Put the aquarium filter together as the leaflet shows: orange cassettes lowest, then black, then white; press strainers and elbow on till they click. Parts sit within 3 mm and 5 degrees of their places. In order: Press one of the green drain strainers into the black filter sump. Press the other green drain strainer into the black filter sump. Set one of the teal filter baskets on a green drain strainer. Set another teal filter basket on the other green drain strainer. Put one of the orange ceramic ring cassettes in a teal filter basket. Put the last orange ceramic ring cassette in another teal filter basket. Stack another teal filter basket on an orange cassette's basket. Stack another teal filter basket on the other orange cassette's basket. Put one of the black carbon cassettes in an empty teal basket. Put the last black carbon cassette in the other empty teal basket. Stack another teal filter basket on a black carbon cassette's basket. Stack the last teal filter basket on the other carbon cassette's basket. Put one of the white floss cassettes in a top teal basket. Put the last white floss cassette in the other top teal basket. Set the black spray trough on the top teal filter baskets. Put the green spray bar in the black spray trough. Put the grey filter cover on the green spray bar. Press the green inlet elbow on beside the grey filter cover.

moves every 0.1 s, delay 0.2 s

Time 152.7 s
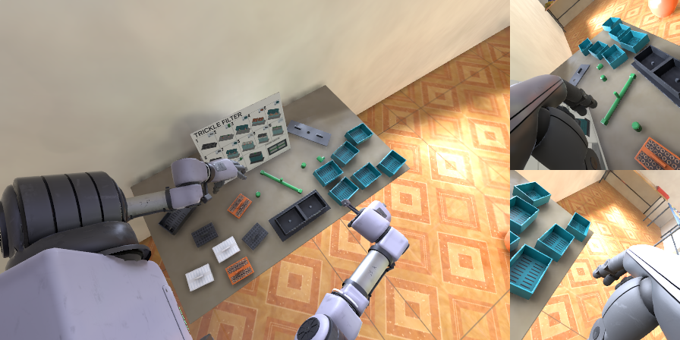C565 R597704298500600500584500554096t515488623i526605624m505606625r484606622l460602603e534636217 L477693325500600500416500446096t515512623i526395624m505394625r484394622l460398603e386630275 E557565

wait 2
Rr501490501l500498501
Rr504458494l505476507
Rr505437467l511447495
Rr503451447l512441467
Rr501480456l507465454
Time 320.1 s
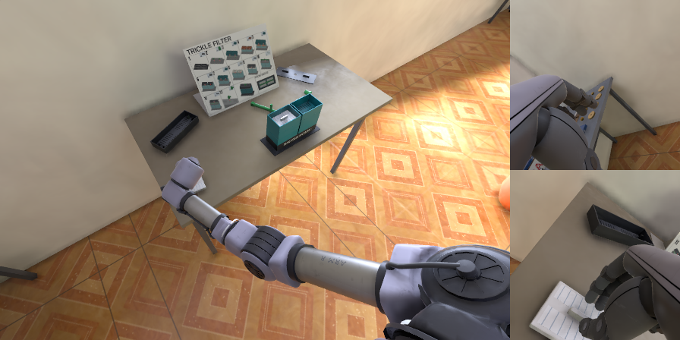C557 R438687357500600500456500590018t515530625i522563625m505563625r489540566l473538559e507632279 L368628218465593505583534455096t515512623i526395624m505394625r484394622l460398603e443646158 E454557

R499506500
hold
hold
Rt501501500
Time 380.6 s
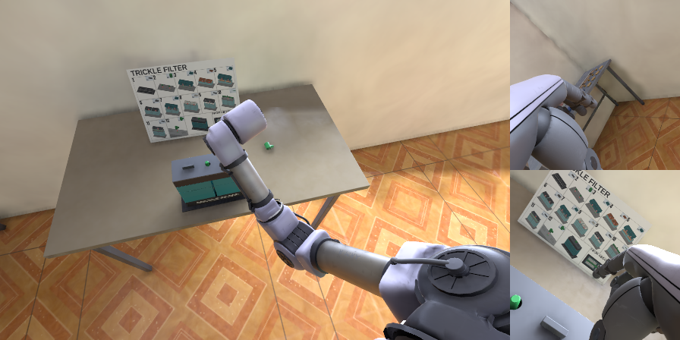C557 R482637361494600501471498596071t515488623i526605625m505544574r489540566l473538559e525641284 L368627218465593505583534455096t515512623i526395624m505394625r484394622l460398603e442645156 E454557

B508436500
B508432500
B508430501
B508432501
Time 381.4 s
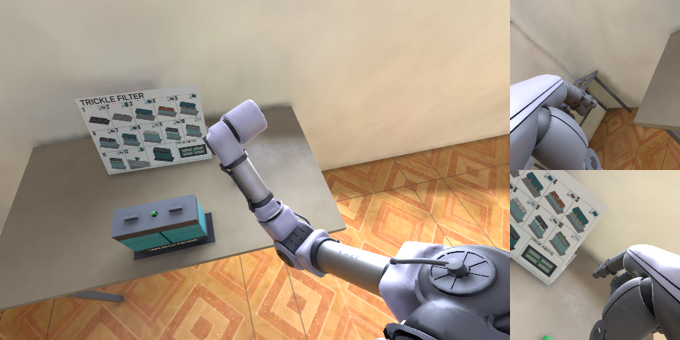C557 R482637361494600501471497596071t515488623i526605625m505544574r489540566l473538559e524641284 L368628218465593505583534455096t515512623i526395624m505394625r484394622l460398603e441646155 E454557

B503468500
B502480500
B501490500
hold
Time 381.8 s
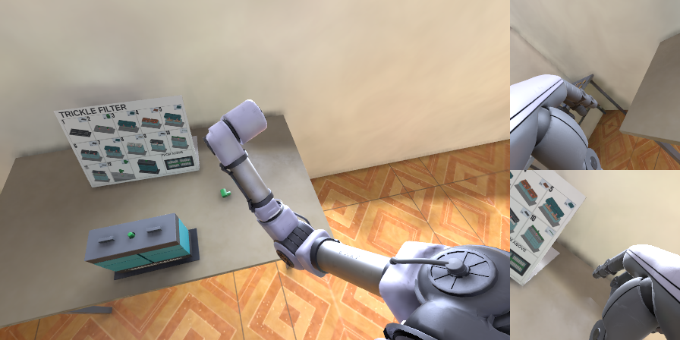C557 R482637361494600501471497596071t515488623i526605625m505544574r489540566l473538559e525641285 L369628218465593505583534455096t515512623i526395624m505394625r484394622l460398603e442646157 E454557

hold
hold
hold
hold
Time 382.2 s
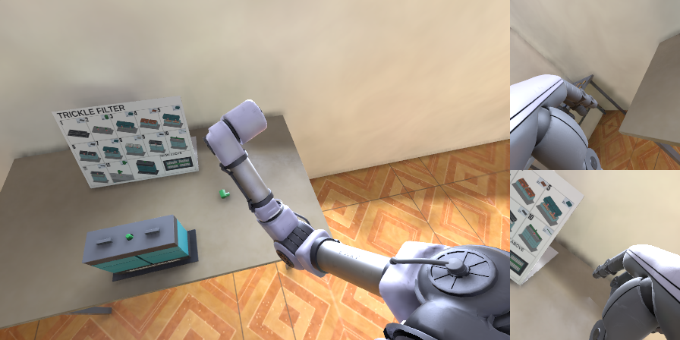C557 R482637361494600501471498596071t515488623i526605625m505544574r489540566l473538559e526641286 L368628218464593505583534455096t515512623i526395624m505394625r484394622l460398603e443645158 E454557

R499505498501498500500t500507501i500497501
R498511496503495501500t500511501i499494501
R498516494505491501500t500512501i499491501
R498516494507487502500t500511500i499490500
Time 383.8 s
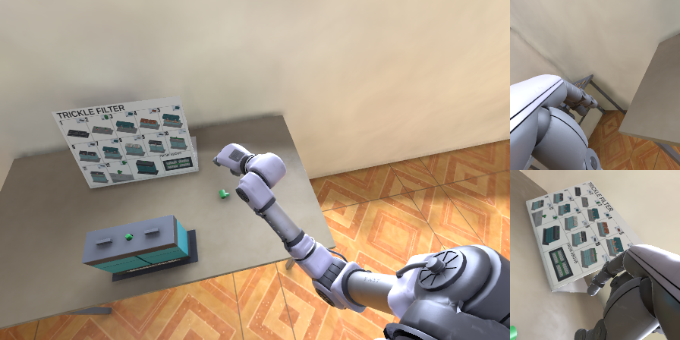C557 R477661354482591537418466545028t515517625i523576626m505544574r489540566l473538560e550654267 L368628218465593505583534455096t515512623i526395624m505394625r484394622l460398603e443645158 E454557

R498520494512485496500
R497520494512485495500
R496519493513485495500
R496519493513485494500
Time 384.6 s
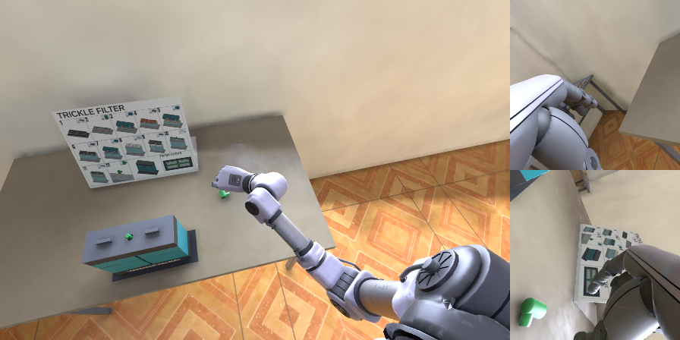C557 R474677349474577558404472494031t515515624i523578626m505544574r489540566l473538560e558656262 L368628218465593505583534455096t515512623i526395624m505394625r484394622l460398603e443646158 E454557

R498515495509491494500
R498513496507493496500
R498512497505495497500
R499509497504497498500
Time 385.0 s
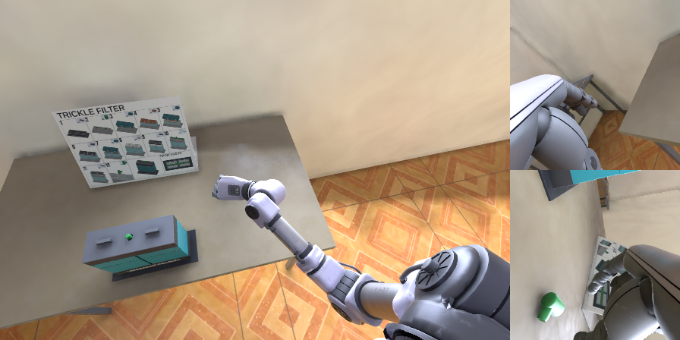C557 R473683347471570566404483477031t515515624i523578626m505544574r489540566l473538560e559656260 L368628218465593505583534455096t515512623i526395624m505394625r484394622l460398603e443646158 E454557

R499505498502498499500
hold
R500500501
hold
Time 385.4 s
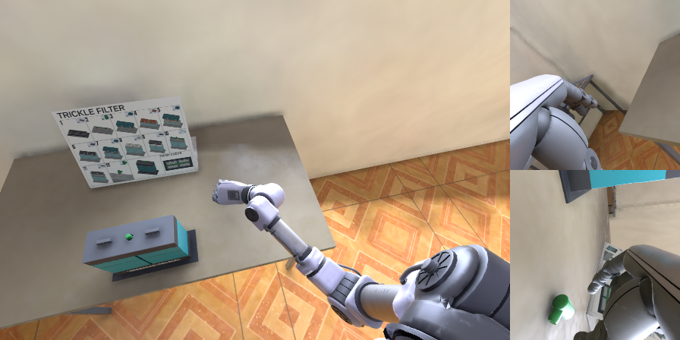C557 R472687346470568567405486472031t515515624i523578626m505544574r489540566l473538560e558656259 L368628218465593505583534455096t515512623i526395624m505394625r484394622l460398603e443645158 E454557

R500501500t500502500i500498500
R500508500500501500500t500504500i500496500r500500499
R500516500t500509499i499492499m500500497r500500498l500500498
R500519500500501499500t500499500i500499500m500499500r500500501l500499500
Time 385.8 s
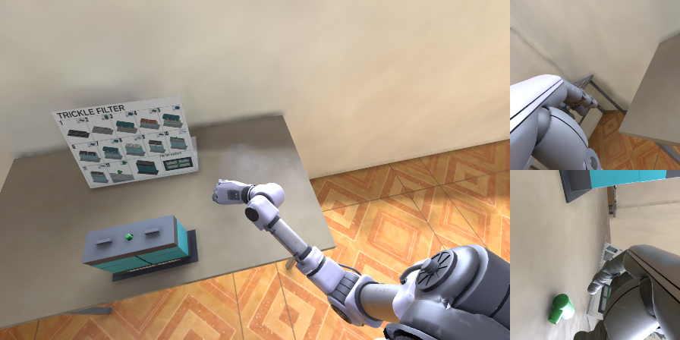C557 R472687346470568567405486472029t515516624i523577626m505544574r489540566l473538560e558656259 L368628218465593505583534455096t515512623i526395624m505394625r484394622l460398603e443646158 E454557

R500518500t500497500i500503500m500500501r500500501l500500501
R499512500500501500500l500500501
R500509500
R500504500
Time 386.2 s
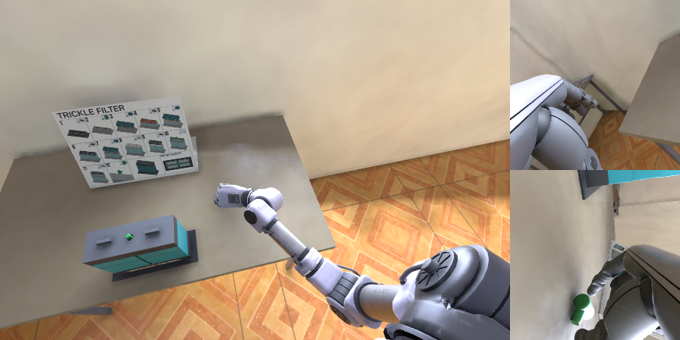C557 R473695347472568568405487473027t515517624i523575625m505543574r489540566l473537560e558656259 L368628218465593505583534455096t515512623i526395624m505394625r484394622l460398603e443646158 E454557

hold
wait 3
R500500499
hold
hold
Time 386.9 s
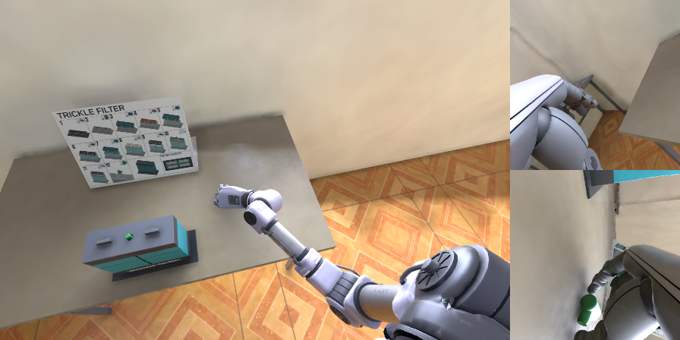C557 R472696346472568568404487473028t515517624i523576625m505544575r489540566l473537560e557656259 L368628218465593505583534455096t515512623i526395624m505394625r484394622l460398603e443646158 E454557

hold
Rt500502500i500499500
Rt500506500i500496500
Ri500496500
Rt500504500i500496500
Rt500504500i500496500
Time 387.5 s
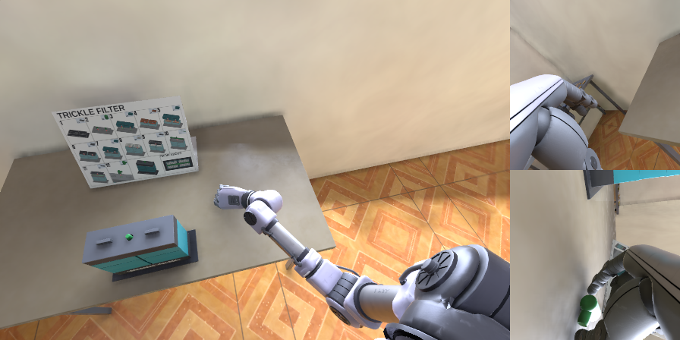C557 R472696346472568568404487473027t515518624i523576625m505544575r489540566l473537560e557656258 L368628218465593505583534455096t515512623i526395624m505394625r484394622l460398603e443645158 E454557

Ri500496500
Rt500504500i500496500
Rt501508498i500492498m500500499r500500499l500500499
Rt502518495i499482494m500500497r500500497l500500497
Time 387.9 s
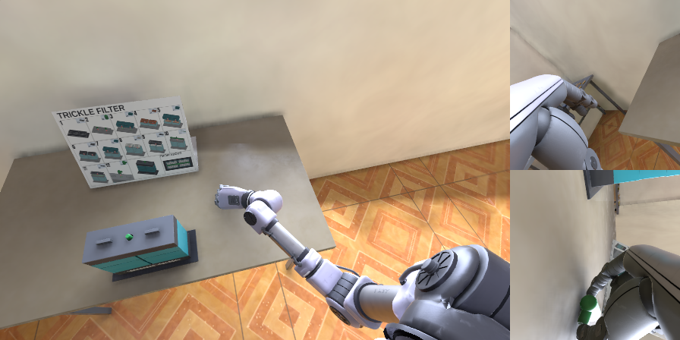C557 R472696346472568568404487473019t515523624i523571626m505544575r489540566l473537560e557656258 L368628218465593505583534455096t515512623i526395624m505394625r484394622l460398603e443645158 E454557

Rt503526492i498475491
R500499500t503525492m500500497r500500497l500500497
R499492500t504526492i498475491m500500497r500500497
R496484499499500499500m500500497r500500497l500500498
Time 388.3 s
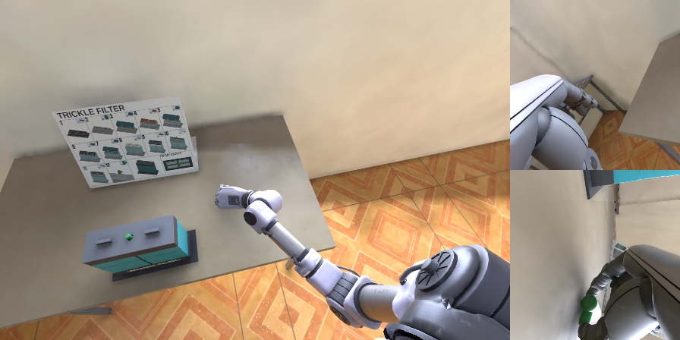C557 R472696346472568568404487473016t514525624i522569625m505544573r489540564l473537558e557656258 L368628218465593505583534455096t515512623i526395624m505394625r484394622l460398603e443646158 E454557

R487476498495500498500t506525492m500500497r500500497l500500498
R478470496490500496500
R468465495486500494500t507526492m500500497r500501497l500501498
R463463493484500493500
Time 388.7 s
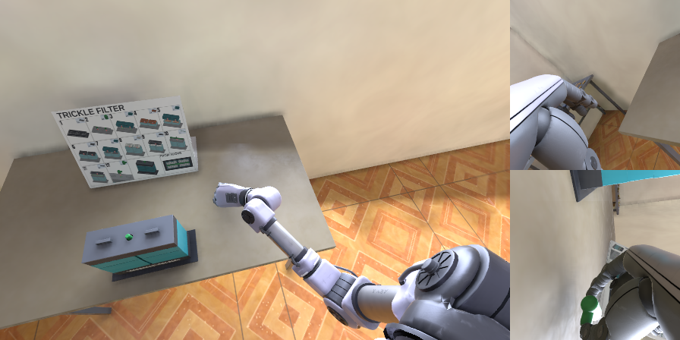C557 R471692346472569567404487474015t512526624i522568625m505544569r489540561l473537555e555656258 L368628218465593505583534455096t515512623i526395624m505394625r484394622l460398603e443645158 E454557

R462464491483500493500m500500497r500501498l500501498
R462465489482500493500
R464466488482500492500m500501498r500501499l500501499
R466467488482499492500
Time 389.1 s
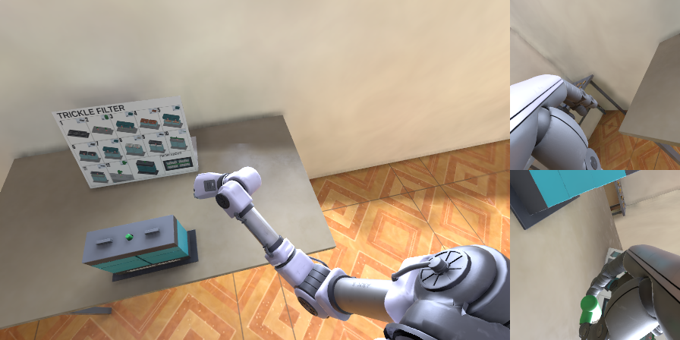C557 R458678343479583552403490476015t513526624i522568625m505544566r488541557l473538553e536652264 L368628218464593505583534455096t515512623i526395624m505394625r484394622l460398603e443646158 E454557

R469468487482499493500
R471470486482500493500
R472470484482500492500
R474471483482500493500
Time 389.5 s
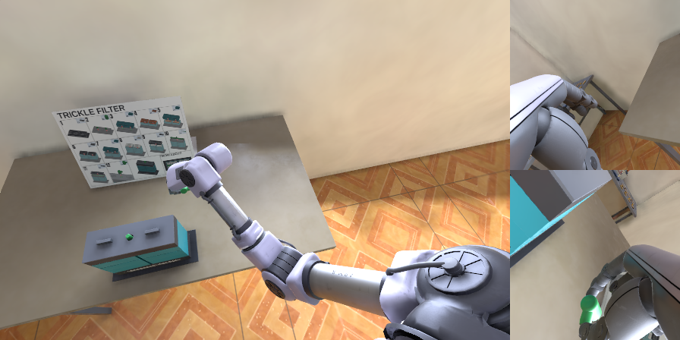C557 R443663336489596526403495477016t513526624i522568625m505545563r488542556l472539551e517642272 L368628218464593505583534455096t515512623i526395624m505394625r484394622l460398603e443646158 E454557

R477472483482500493500
R478472481482499493500
R479472480482499493500t507526492r500501499l500501499
R480474479482500493500
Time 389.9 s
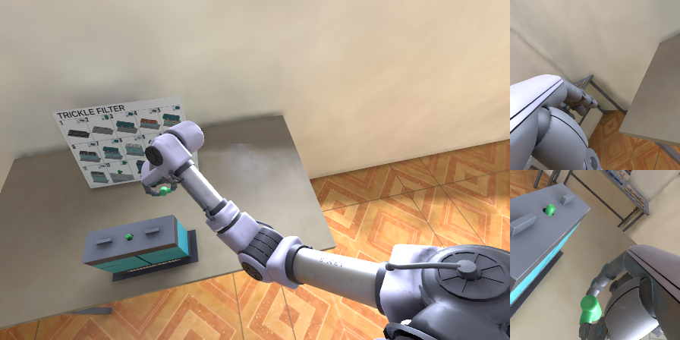C557 R432651328500600500402500478016t513526624i522568625m505545563r488542556l472539551e504629279 L368628218464593505583534455096t515512623i526395624m505394625r484394622l460398603e443646158 E454557

R483476478482500493500
R485476477482500493500
R487479476482500493500
R489481475482500493500
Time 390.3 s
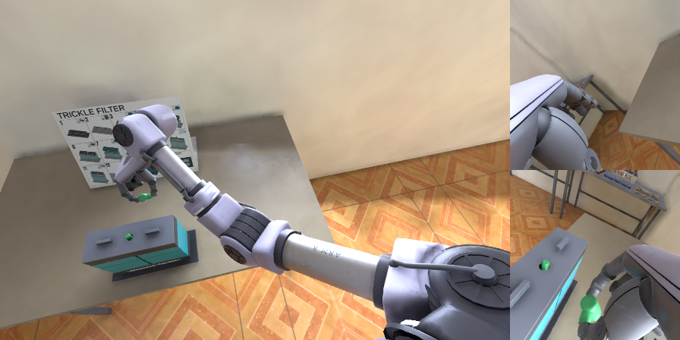C557 R424640318511596475403505477016t515526624i522569625m505545563r488543555l472540550e496617285 L368628218464593505583534455096t515512623i526395624m505394625r484394622l460398603e443646158 E454557

R491485473482500493500
R493490473483500494500
R495500474484500494500
R496510477486500495500
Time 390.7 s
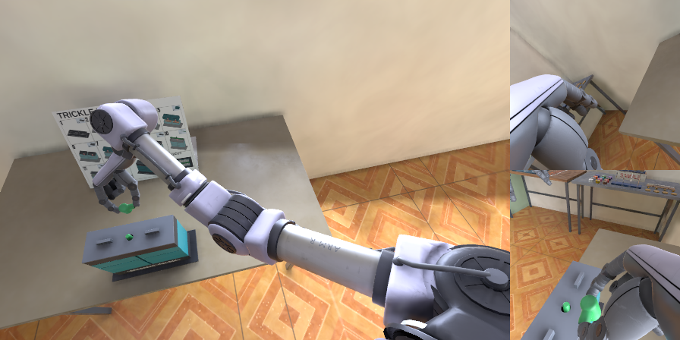C557 R420631306521585451404509475016t515526624i522569625m505545563r488543555l472540550e492608287 L368628218464593505583534455096t515512623i526395624m505394625r484394622l460398603e443646158 E454557

R498519484491500496500
R499523491495500498500
R500520497
R500515500
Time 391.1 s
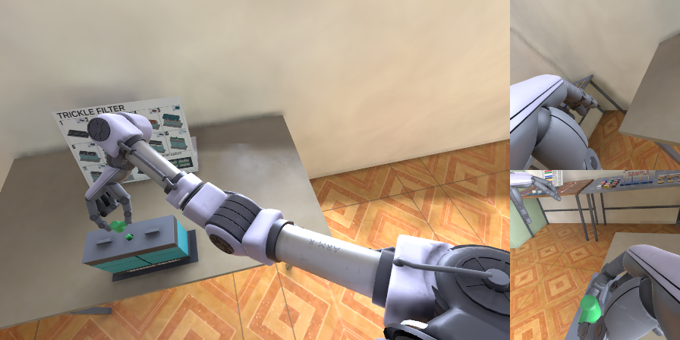C557 R419634296527572436405511473016t515526624i522569625m505545563r488543555l472540550e491607286 L368628218465593505583534455096t515512623i526395624m505394625r484394622l460398603e443646158 E454557

R500507500
hold
R500500500
hold
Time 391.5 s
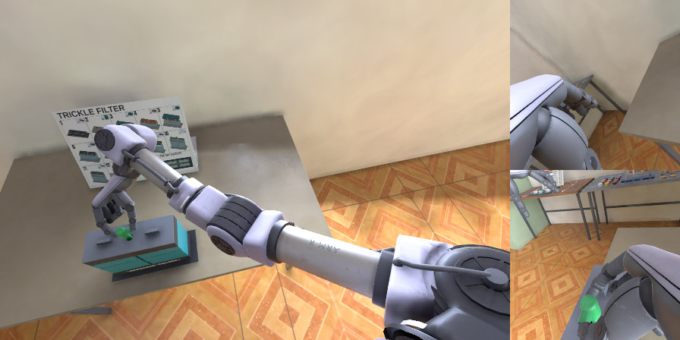C557 R419640295527571435405511472016t515526624i522569625m505545563r488543555l472540550e492608286 L368628218465593505583534455096t515512623i526395624m505394625r484394622l460398603e443646158 E454557

hold
R500502500499502500500
R501505500499504500500
R502506501500504499500
R501506500500503499500
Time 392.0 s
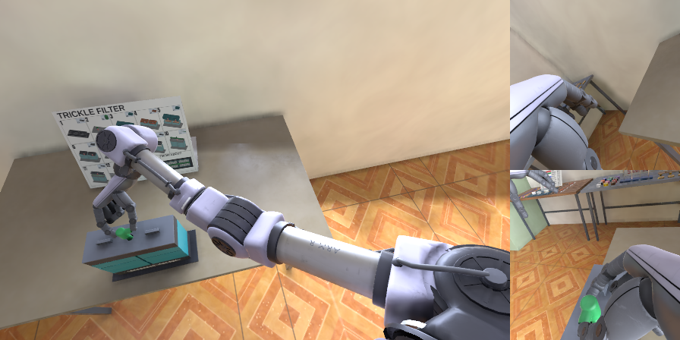C557 R419641295526570434404511474016t515526624i522569625m505545563r488543555l472540550e492609286 L368628218465593505583534455096t515512623i526395624m505394625r484394622l460398603e443645158 E454557

R500506500500502500500
R500506500
R500505500
R500505500
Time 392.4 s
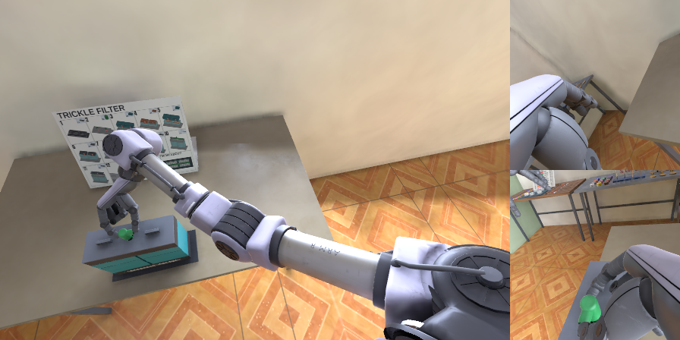C557 R419643295524570433403512478016t515526624i522569625m505545563r488543555l472540550e493612285 L368628218465593505583534455096t515512623i526395624m505394625r484394622l460398603e443645158 E454557

R500504500
R500504500
R500503500
hold
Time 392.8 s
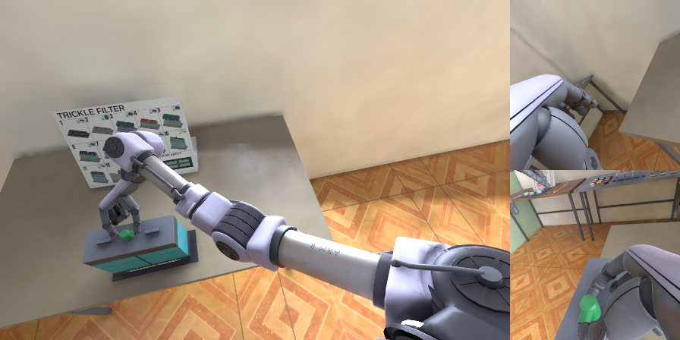C557 R419645295524570433403512478016t515526624i522569625m505545563r488543555l472540550e494613285 L368628218465593505583534455096t515512623i526395624m505394625r484394622l460398603e443645158 E454557

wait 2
R502502499500500499500
hold
R502504499
R502505499
R503506499
R503507499t503526491
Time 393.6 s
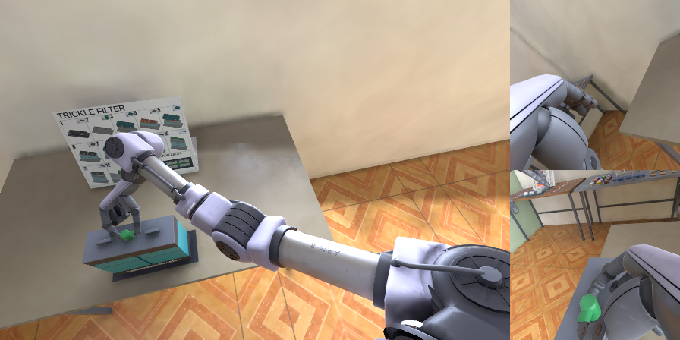C557 R419646295524570433403512478016t516526624i522569625m505545563r488543555l472540550e494613285 L368628218465593505583534455096t515512623i526395624m505394625r484394622l460398603e443646158 E454557

R504508499
R504509498
R504510498
R505511498
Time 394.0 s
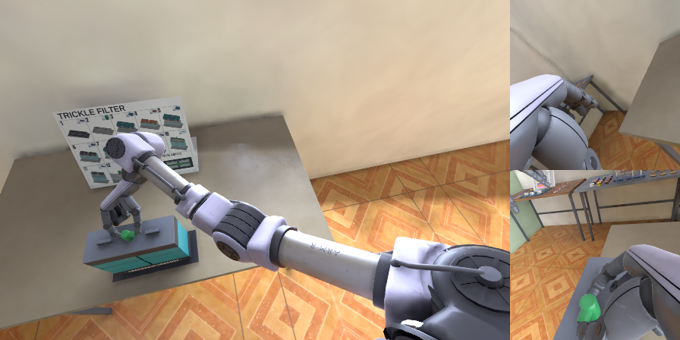C557 R419646296524570433403511478016t516526624i522569625m505545563r488543555l472540550e494613285 L368628218464593505583534455096t515512623i526395624m505394625r484394622l460398603e443646158 E454557

R505512498t501525492
R506513498
R502501499500500499500
hold
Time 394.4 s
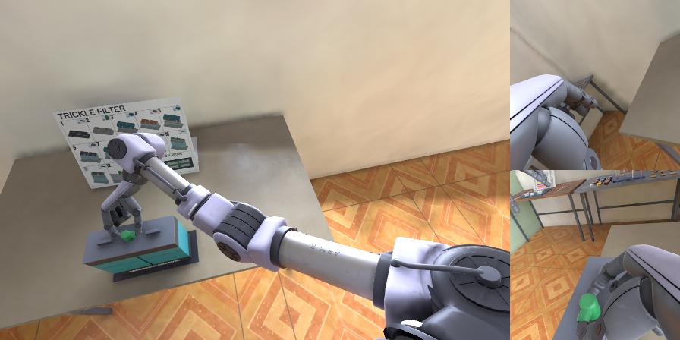C557 R419646295523570433403511478016t517526624i522569625m505545563r488543555l472540550e494614285 L368628218464593505583534455096t515512623i526395624m505394625r484394622l460398603e443646158 E454557

hold
hold
hold
hold
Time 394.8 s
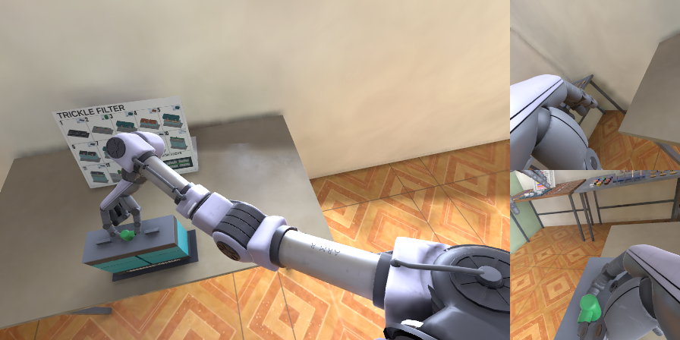C557 R419646295523570433403511478016t515526624i522569625m505545563r488543555l472540550e494613285 L368628218465593505583534455096t515512623i526395624m505394625r484394622l460398603e443645158 E454557

R502502499501499499500t502518495i498482495
R502501499t501505499i500495499
R502502499500500499500t500499500i500500499
Ri500501500
R501501500t500499500
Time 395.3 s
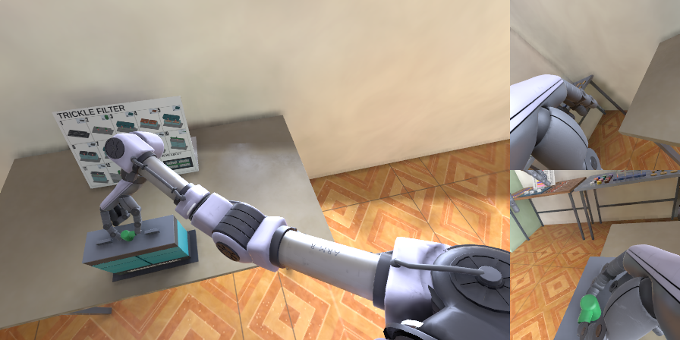C557 R419646295524571433403512478017t515525624i522569625m505545563r488543555l472540550e494613285 L368627218464593505583534455096t515512623i526395624m505394625r484394622l460398603e443646158 E454557

Rt500499500
Rt500497500i500502500
R500499500t500491500i501507500m500499504r500499503l500499503
R500493500t500490500i501510500m500500506r500499505l500499504
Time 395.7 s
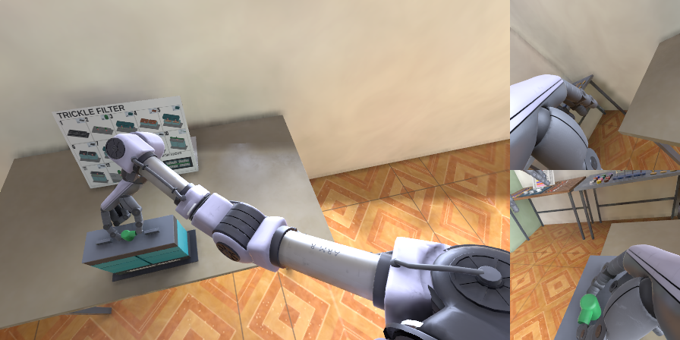C557 R420646295524570433403513478020t515523624i523571625m505545563r488543555l472540550e494613285 L368628218465593505583534455096t515512623i526395624m505394625r484394622l460398603e443645158 E454557

R500485498i501506500m500500506r500499506l500499504
R497478489t500497500i500501500m500500506r500499505l500499505
R495475479i500499500m500499505r500499505
R494477475r500499504l500499504
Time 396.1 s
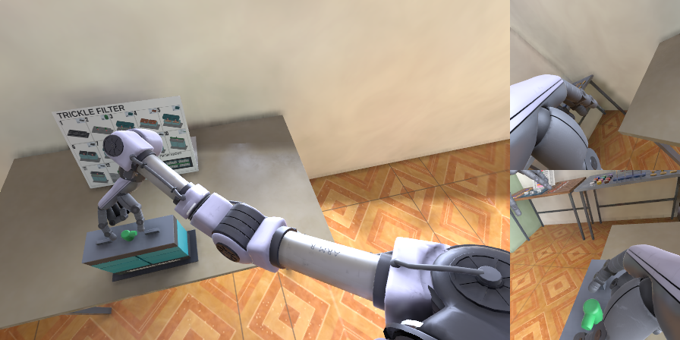C557 R420642295524570433403513478034t515514624i524580625m505544570r488542561l473539555e494613284 L368628218465593505583534455096t515512623i526395624m505394625r484394622l460398603e443645158 E454557

R495482479
R497487485
R498491490
R499496495
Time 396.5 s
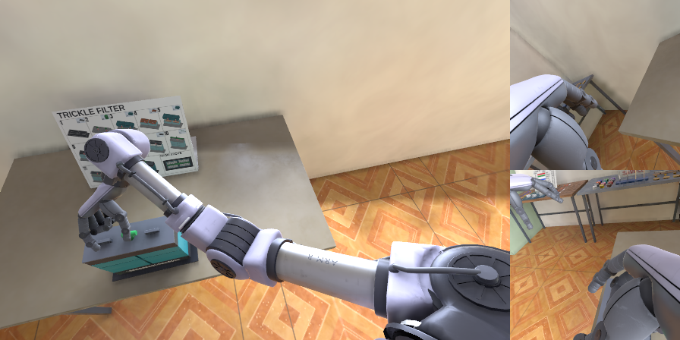C557 R418634286524570433403513478033t515513624i523579626m505543574r489541565l473538559e492614278 L368628218465593505583534455096t515512623i526395624m505394625r484394622l460398603e443645158 E454557

hold
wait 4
R500501501
hold
hold
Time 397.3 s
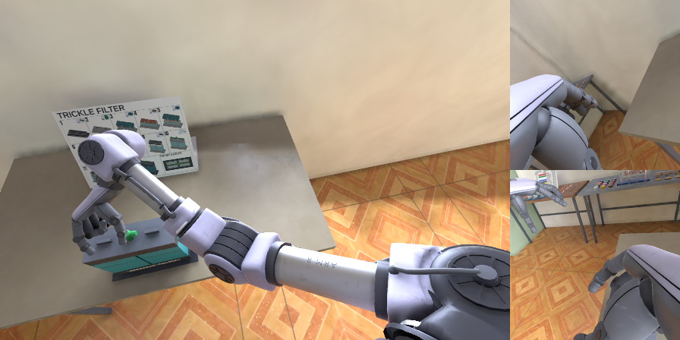C557 R417631284525570433403513478033t515513624i523579626m505543574r489541566l473538560e491614276 L368628218465593505583534455096t515512623i526395624m505394625r484394622l460398603e443645158 E454557

hold
hold
hold
hold
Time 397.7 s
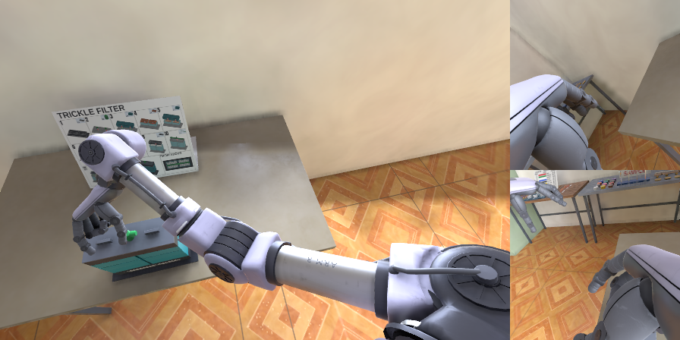C557 R417632284525570433403513478033t515513624i523579626m505543574r489541566l473538560e491614276 L368628218465593505583534455096t515512623i526395624m505394625r484394622l460398603e443645158 E454557

hold
hold
hold
hold
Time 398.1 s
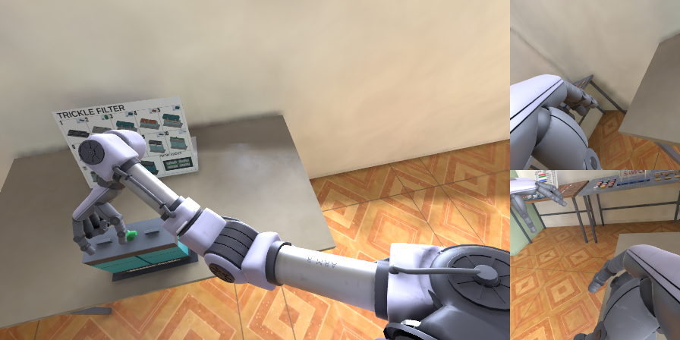C557 R417632284525570433403513478033t515513624i523579626m505543574r489541566l473538560e491614276 L368628218465593505583534455096t515512623i526395624m505394625r484394622l460398603e443645158 E454557

done
